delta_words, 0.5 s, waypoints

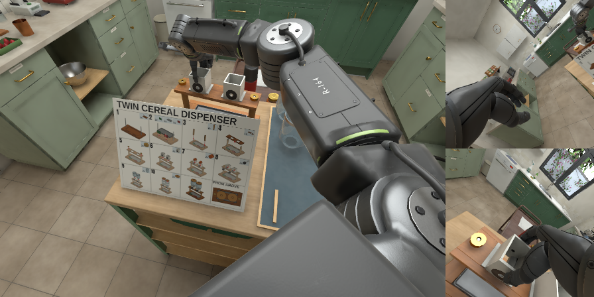R -79 410 651, 0 100 0, 32 0 95, 58, tips 12 3 104, 20 74 105, 5 74 106, -8 36 47, -18 35 42. L -556 178 184, -10 93 36, 1 36 -93, 16, tips 13 -25 105, 20 -53 105, 5 -54 106, -8 -34 55, -18 -33 50. Base. Head -33 52. Camera 633, 0 79 61, 100 0 0

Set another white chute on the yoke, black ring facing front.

R down 1 tipaway 0 open 11t500495500i500506500m500506500r500499503l500499503 L right 0 tipaway 0 open 1t500500500i500500500m500500500r500500500l500500500 B500500500
